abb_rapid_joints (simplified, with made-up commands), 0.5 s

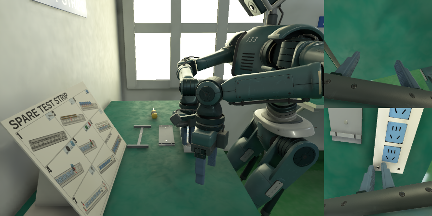R joints 75 -14 -95 74 -104 86 159, 360 157 44, 0 -2 -100, -94 -35 1, 16. L joints 95 89 -109 118 -96 78 0, 341 410 86, 0 0 -100, -50 -87 0, 80. Torso joints 387. Base. Camera 453 887 402, 0 -96 -30, -100 0 0
T_ROB_R: MoveAbsJ [74.8,-13.8,-94.8,74.1,-104.0,86.3,158.5], v10, fine, tool0;
T_ROB_R: g_MoveTo 15.9;
T_ROB_L: MoveAbsJ [95.5,88.6,-108.9,117.6,-96.0,78.1,-0.4], v10, fine, tool0;
T_ROB_L: g_MoveTo 80.0;
Set_torso [387.4];
Set_base [0.0,0.0,0.0];

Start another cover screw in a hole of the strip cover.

T_ROB_R: MoveAbsJ [77.2,-6.1,-94.2,85.5,-102.4,88.0,151.7], v100, fine, tool0;
T_ROB_R: g_MoveTo 19.9;
Set_base [0.0,0.1,0.0];
